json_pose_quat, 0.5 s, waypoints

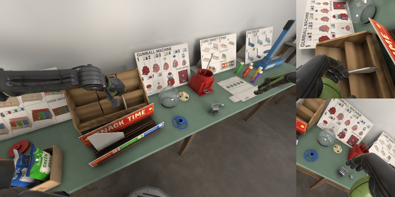R 378 -323 337, 0 1 -100, 89 46 0, 96, tips 15 -12 123, 21 106 124, 4 106 125, -13 107 122, -28 104 102. L 484 241 181, 18 38 -91, -84 54 5, 40, tips 15 -19 125, 21 -74 126, 4 -74 125, -13 -75 122, -28 -77 109. Base. Head 9 45. Camera 102 12 581, 70 11 -71, 16 -99 0
{"right": {"position": [0.378, -0.323, 0.337], "rotation": [0.005, -0.522, -0.853, -0.005], "gripper": 0.096, "thumb": [0.015, -0.012, 0.123], "index": [0.021, 0.106, 0.124], "middle": [0.004, 0.106, 0.125], "ring": [-0.013, 0.107, 0.122], "little": [-0.028, 0.104, 0.102]}, "left": {"position": [0.484, 0.241, 0.181], "rotation": [0.175, -0.463, 0.860, 0.125], "gripper": 0.040, "thumb": [0.015, -0.019, 0.125], "index": [0.021, -0.074, 0.126], "middle": [0.004, -0.074, 0.125], "ring": [-0.013, -0.075, 0.122], "little": [-0.028, -0.077, 0.109]}, "base": [0.000, 0.000, 0.000], "head": [0.158, 0.787]}

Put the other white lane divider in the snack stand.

{"left": {"position": [0.406, 0.234, 0.178], "rotation": [0.146, -0.680, 0.691, 0.197], "thumb": [0.015, -0.019, 0.124], "ring": [-0.013, -0.074, 0.121], "little": [-0.028, -0.076, 0.109]}}
